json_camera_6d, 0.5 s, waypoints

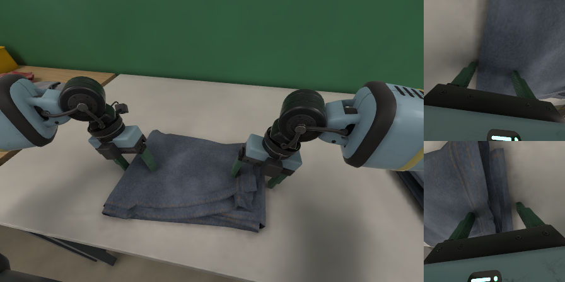R 105 94 442, -23 66 71, 96 29 4, 92. L -199 68 470, 22 72 66, 96 -3 -28, 78. Base. Head 10 45. Camera 1224, 0 -71 -71
{"right": {"position": [0.105, 0.094, 0.442], "rotation": [0.182, -0.689, 0.701, 0.956, 0.291, 0.038], "gripper": 0.092}, "left": {"position": [-0.199, 0.068, 0.470], "rotation": [0.179, -0.694, 0.698, 0.959, -0.035, -0.280], "gripper": 0.078}, "base": [0.000, 0.000, 0.000], "head": [0.174, 0.787]}

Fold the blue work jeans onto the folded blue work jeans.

{"right": {"position": [0.102, 0.096, 0.446], "rotation": [0.181, -0.689, 0.702, 0.956, 0.291, 0.039], "gripper": 0.079}, "left": {"position": [-0.197, 0.068, 0.471], "rotation": [0.178, -0.694, 0.698, 0.959, -0.035, -0.280], "gripper": 0.067}, "base": [0.000, -0.001, 0.000], "head": [0.173, 0.788]}
